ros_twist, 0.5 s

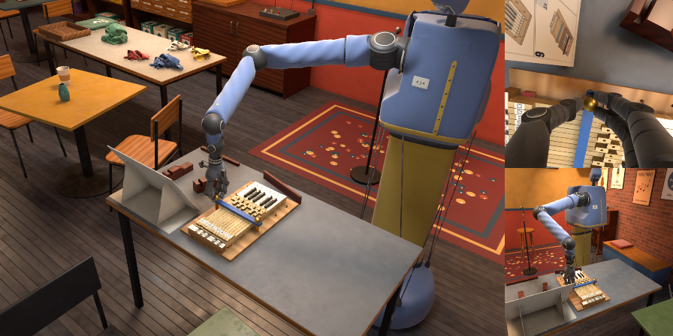R 639 -754 96, 1 0 -100, -99 11 -1, 15, tips 0 -19 177, 15 18 178, -15 19 178. Base. Camera 1999 87 1293, -75 -37 -55, -45 89 2

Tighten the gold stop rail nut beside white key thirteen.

twist: {linear: {x: -0.002, y: -0.005, z: 0.000}, angular: {x: 0.00, y: 0.01, z: -1.80}}
gripper: {position: 0.000}
thumb: {thumb_x: 0.000, thumb_y: 0.000, thumb_z: 0.000}
index: {index_x: 0.000, index_y: 0.000, index_z: 0.000}
middle: {middle_x: 0.000, middle_y: 0.000, middle_z: 0.000}
cmd_vel: {linear: {x: 0.000, y: 0.000}, angular: {z: 0.000}}
